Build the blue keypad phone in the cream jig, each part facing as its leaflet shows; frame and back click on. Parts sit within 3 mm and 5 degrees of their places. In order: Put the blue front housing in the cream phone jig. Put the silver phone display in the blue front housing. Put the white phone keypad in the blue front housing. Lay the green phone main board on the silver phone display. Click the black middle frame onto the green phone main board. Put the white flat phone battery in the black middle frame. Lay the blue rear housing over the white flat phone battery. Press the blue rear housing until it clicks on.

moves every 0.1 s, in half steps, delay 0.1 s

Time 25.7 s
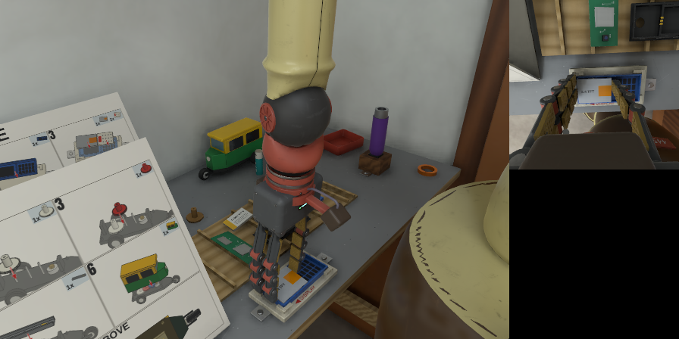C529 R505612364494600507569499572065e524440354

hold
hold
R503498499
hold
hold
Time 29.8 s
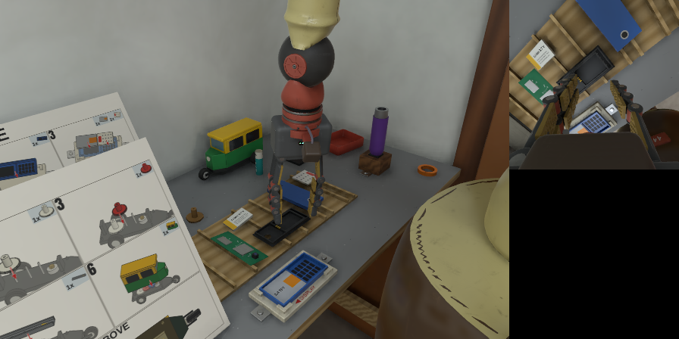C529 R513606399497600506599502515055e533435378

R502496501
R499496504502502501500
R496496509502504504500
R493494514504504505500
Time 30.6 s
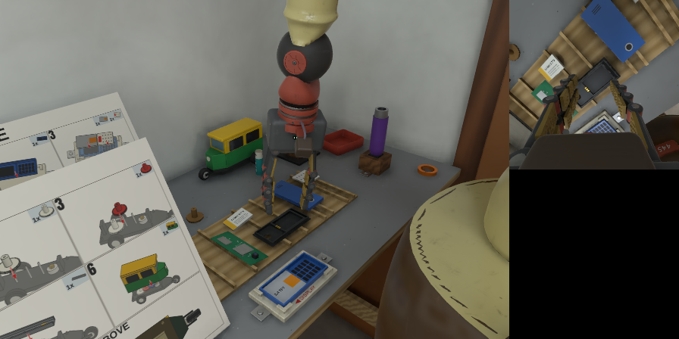C529 R508604406490599511599509510055e535434379

R475484536507508512500
R470480540507510514500
R466478542506510516500
R465476541505510518500
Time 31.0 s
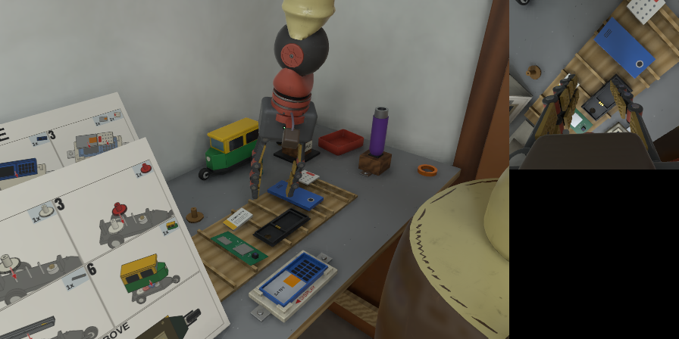C529 R501600415481597517598518503055e536434379

R464474539502510518500
R463470537501510520500
R461468536498510521500
R463468533497510519500
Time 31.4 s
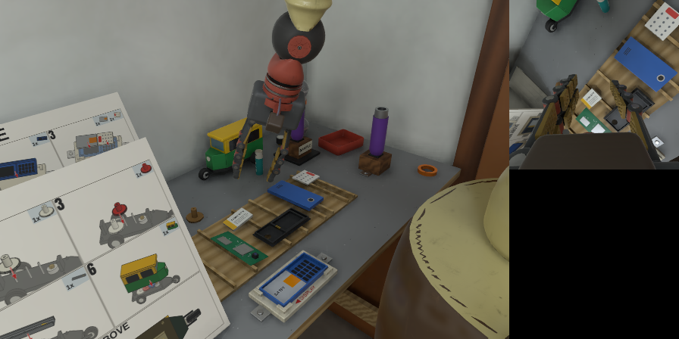C529 R493596422471594518595530496055e539433380

R467468531495510521500
R470466526494510520500
R474466521490510518500
R479468517487508515500e514502505
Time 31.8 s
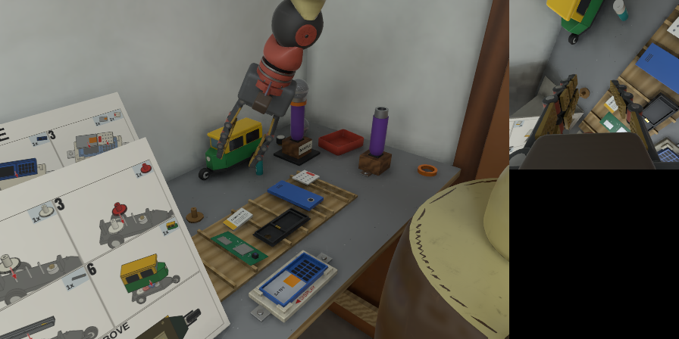C529 R486589428460590516590542487055e542432380

R485470514485508512500e513504506
R495472511484510509500e513502506
R502474508483510508500
R509480504481508504500
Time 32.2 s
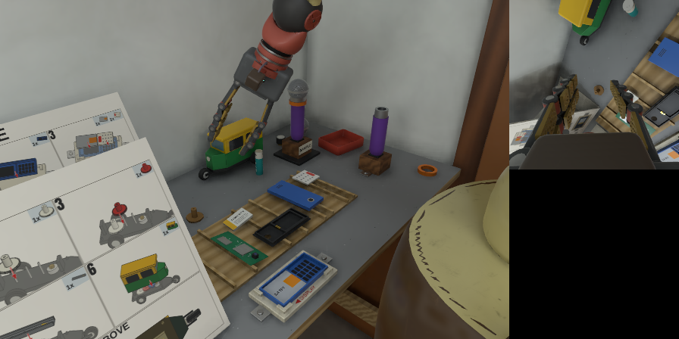C529 R484584430455589509585546476055e546431381

R517480507481510499500e512502511
R524482507482510495500
R533486508482512490500e510502510
R539488510485512487500e509502508
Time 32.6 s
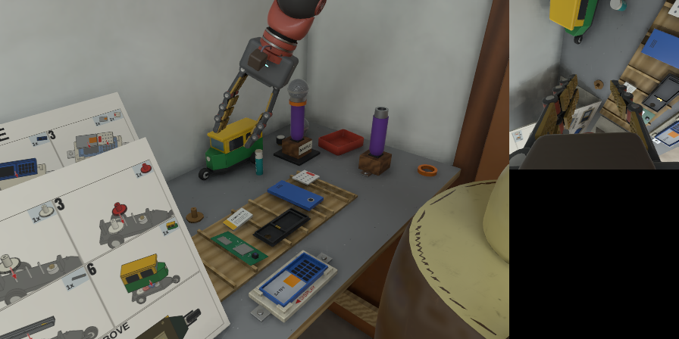C529 R488580432458591500585539464055e549431381

R547490510486512485500e509502508
R551490513488514482500e509500508
R555490515489516480500e507500507
R557490519492516480500e506502509
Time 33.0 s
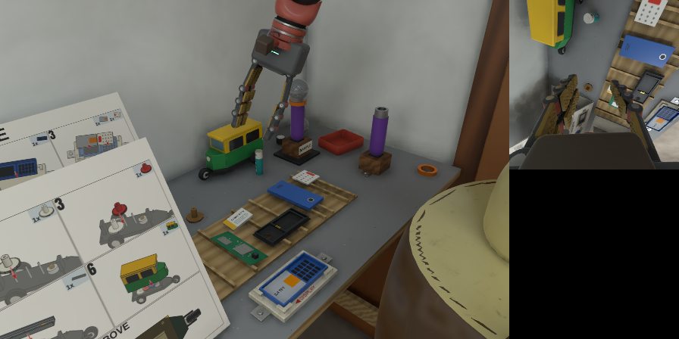C529 R498579435469595496584525452055e552430382

R559490520495516479500e506502509
R559490520497516479500e504502508
R556490521497516479500e504502508
R553490522499516480500e503504507
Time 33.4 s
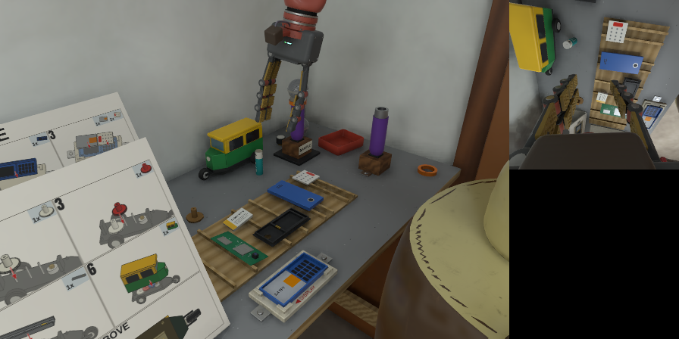C529 R510577440482598496581512442055e554429382

R550490522501514481500e503504507
R547488520502512482500e501502506
R541488518503512485500e500502507
R533490515503510488500e500504507
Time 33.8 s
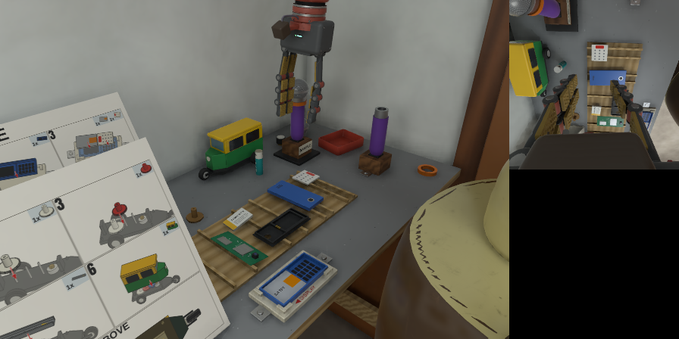C529 R520575445494600498575503434055e556429382

R528492512502508489500e498504506
R522492507503506492500e498504506
R514492505502504494500e497504508
R508496503e497504508
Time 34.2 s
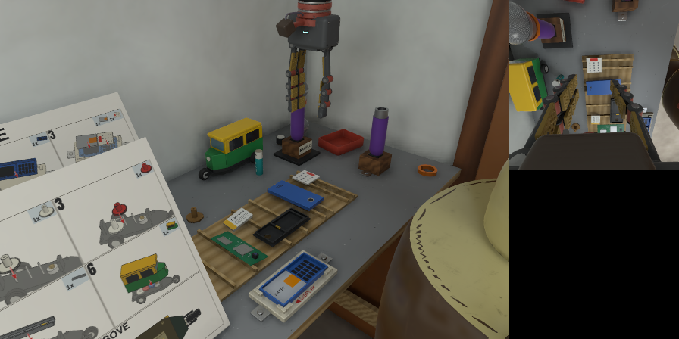C529 R525574448500600500572500431055e556429382

Re497506508
R501498498e496504507
Re497504505
Re497504505
Re497504508
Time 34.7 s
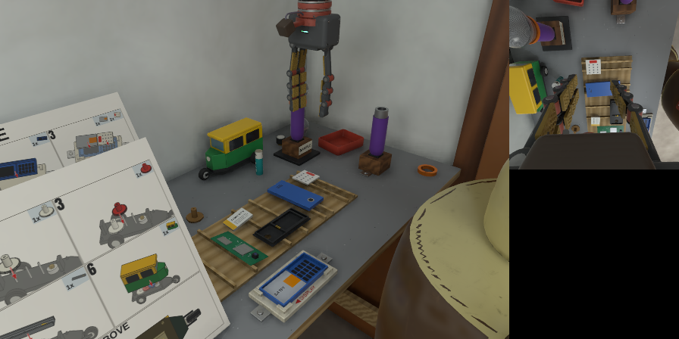C529 R525574448500600500572500431055e556429382

Re497504508
Re496504507
R499496497e496504507
Re496504507
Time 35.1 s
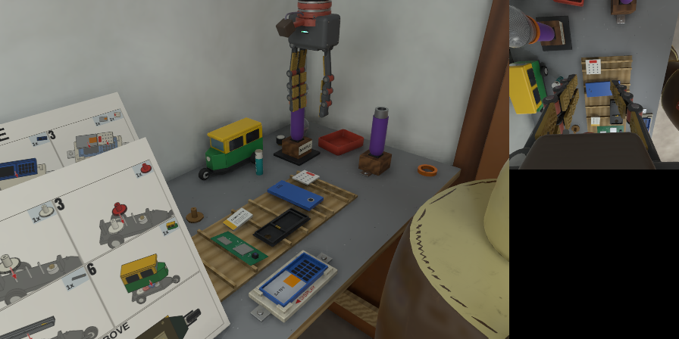C529 R524574448500600500572500431055e556429382

R501496498e497504508
Re497506508
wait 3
R501502498
R501514498e496522507
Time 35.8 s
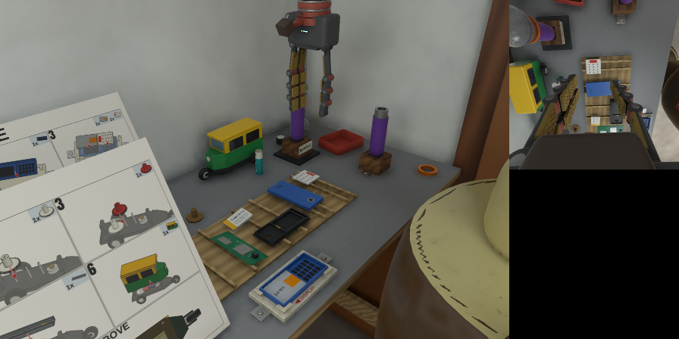C529 R524574448500600500572500431055e556429382

R501530498e497538505
R502544497e496550507
R501550498e495552511
R501550498e495552511
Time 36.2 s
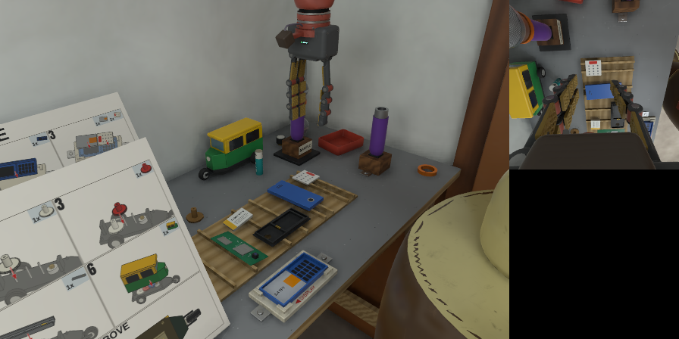C529 R524582448500600500572500431055e556438383

R501544498e496550509
R501540498e497546505
R501538498e497546505
R501540498e497546505
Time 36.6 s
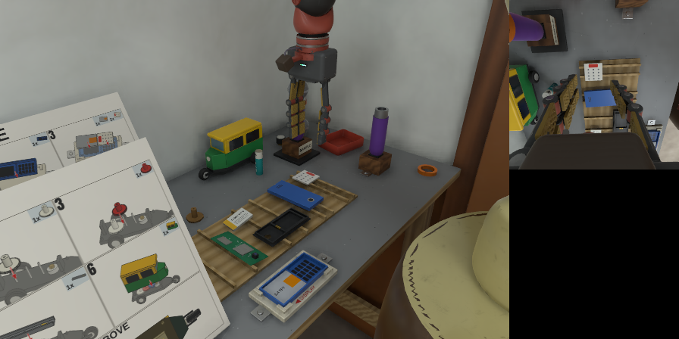C529 R524592448500600500572500431055e556447383

R503540499e497546505
R503540499e497548508
R501536498e497546505
R501534498e498544503
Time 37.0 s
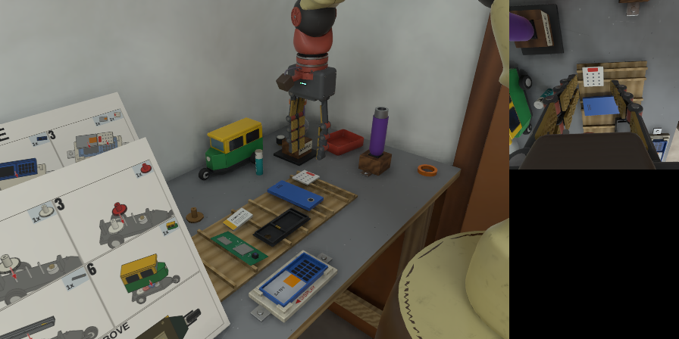C529 R524601448500600500572500431055e556456383

R501526498e499540497
R501514498e500528500
hold
hold
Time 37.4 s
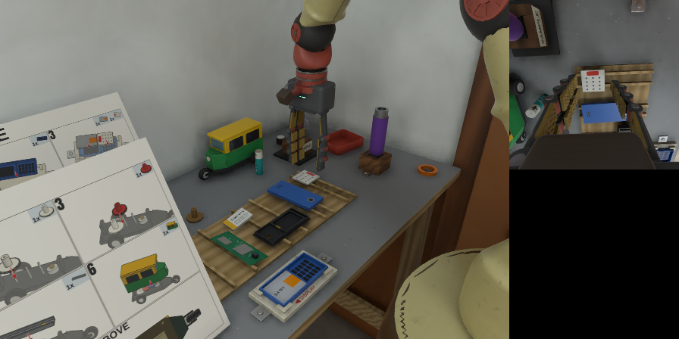C529 R524606448500600500572500431055e556461382

hold
hold
R501500498
R499506497
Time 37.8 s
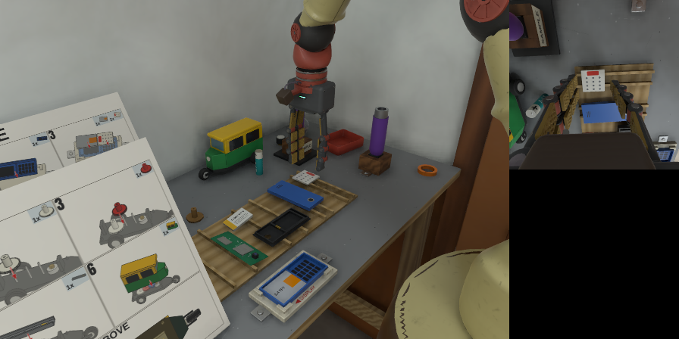C529 R524606448500600500572500431055e556461382

R496514495
R497526498
R499534497
R501530498
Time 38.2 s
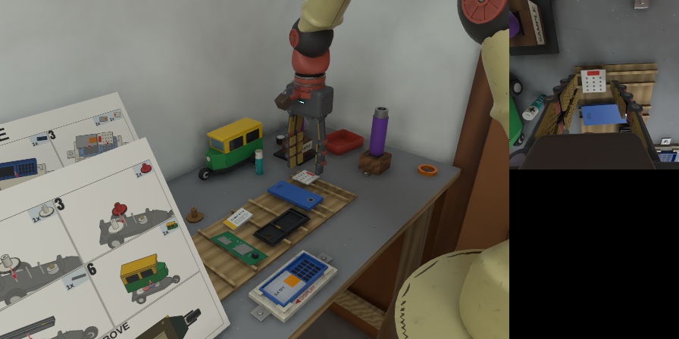C529 R524611448500600500572500431055e554464385

R501518498
R501506498
hold
hold
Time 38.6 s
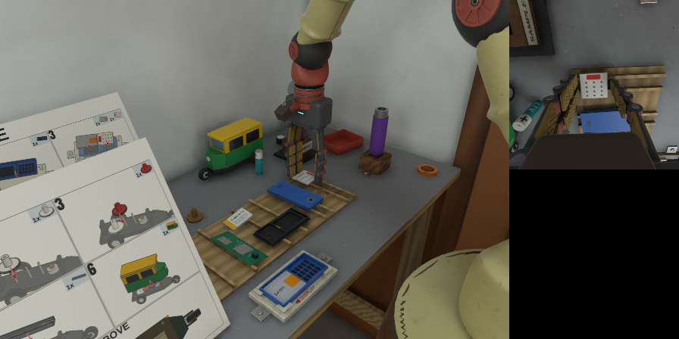C529 R523615448500600500572500431055e553465387

R501498498503500499487
hold
R501498498500500500500
hold
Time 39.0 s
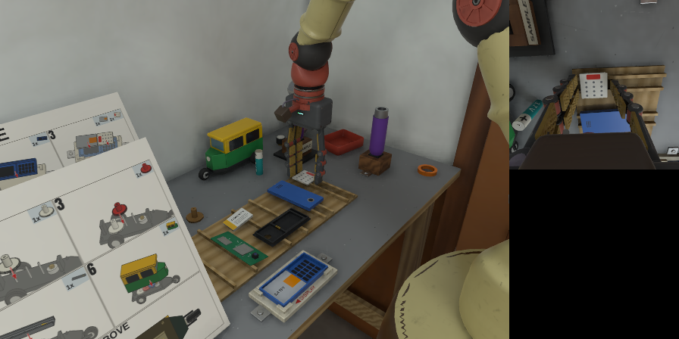C529 R523615447500600501572500431055e553465387

hold
hold
R501498498500500500495
hold
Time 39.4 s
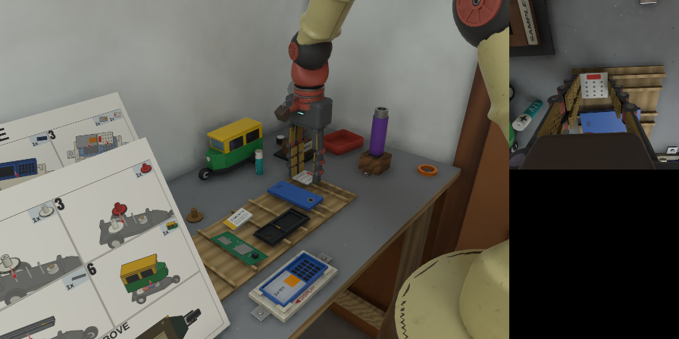C529 R523615448501600500572500431045e553465387

hold
R501486498
R502472497500496500500
R500458486500484500500
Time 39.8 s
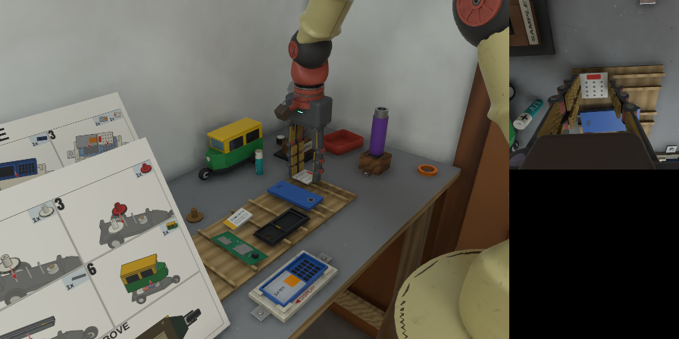C529 R524611447501600500574500433045e554463385

R499456470499466502500
R494470452496444502500
R493486439496426502500
R493496432496416502500
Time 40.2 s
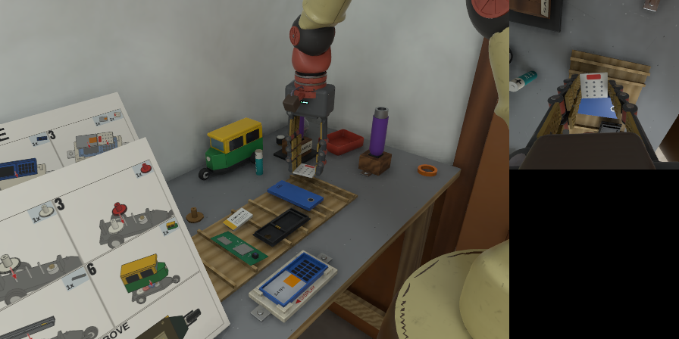C529 R523606438500600499593500464045e556459377

R492496429496414502500
R493498428495416504500
R494498431497416505500
R494498431496416507500
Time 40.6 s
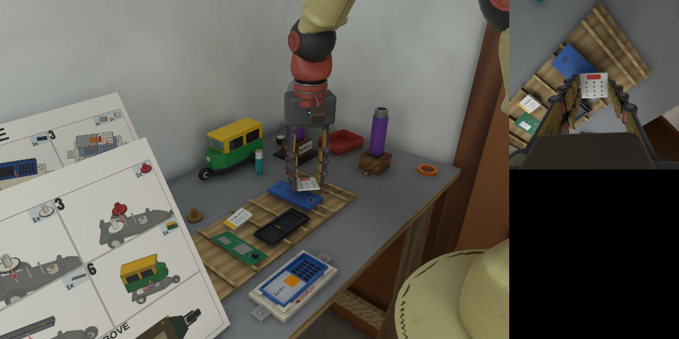C529 R521606423499600496596502526045e557456370

R494498431496414507500
R494498431496414507500
R494498431496416507500
R493498428497416508500
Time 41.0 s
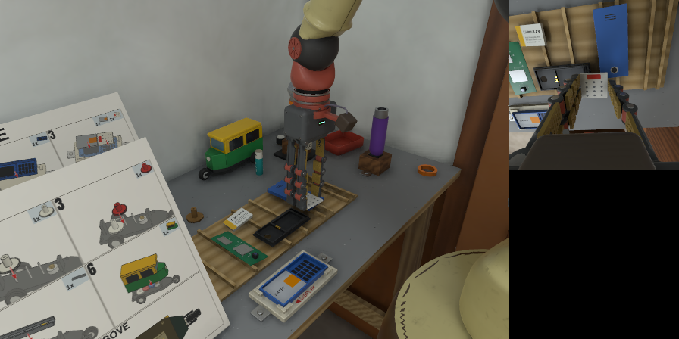C529 R520607409499600493562507578045e557453363

R495498429497416508500
R494496431496414509500
R494496431496414509500e505498472
R494498431497416512500
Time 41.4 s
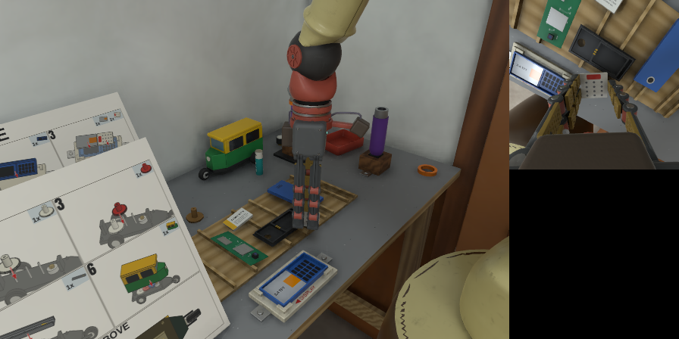C529 R518606393499599490503510599045e559451356

R494498431497416512500
R496498432497416512500
R493500435497420512500
R495506446498436511500
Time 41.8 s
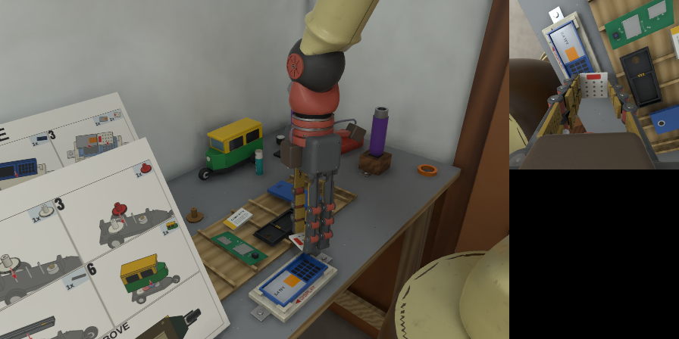C529 R517607379498599487444510583045e560450349

R497512462497454508500
R500514478497476505500
R501510491499492502500
R502504497
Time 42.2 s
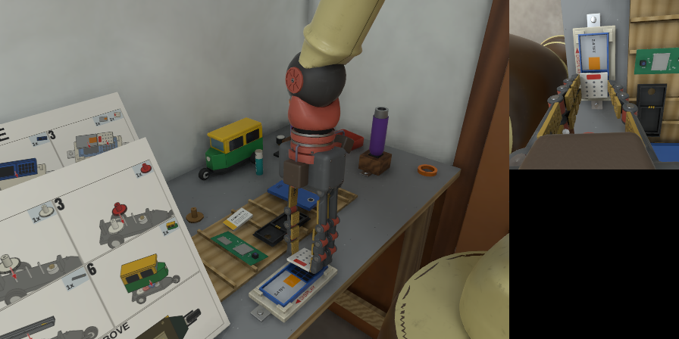C529 R516610373498599485427509568045e558451350

R503500499
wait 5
R503498499
hold
hold
hold
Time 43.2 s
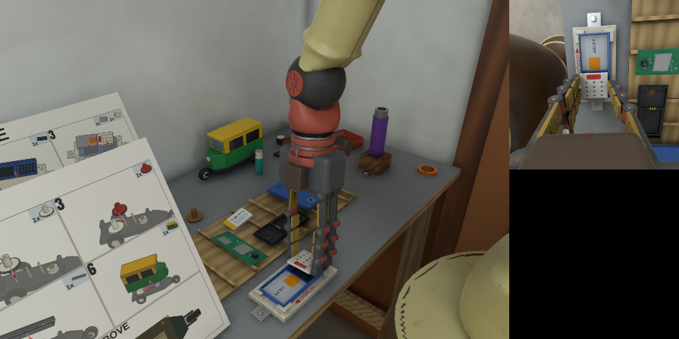C529 R516610373498599485428508569045e558451350

R503500499
R503504499502500501500
R503508499
R503506499
R503502502e495506504
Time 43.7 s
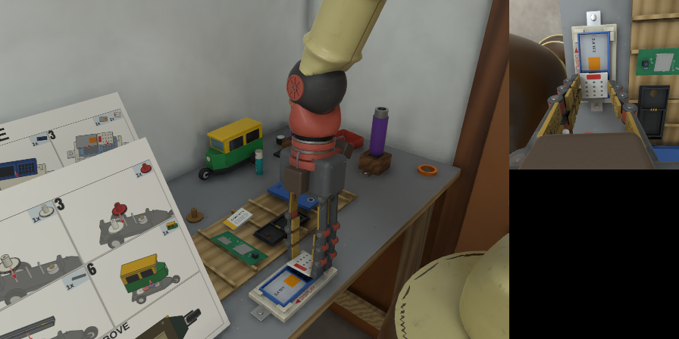C529 R516612373497599486428508569045e556451351

R504498505e499506502
R504498505
R502498504501500498500
R502500501507500500500
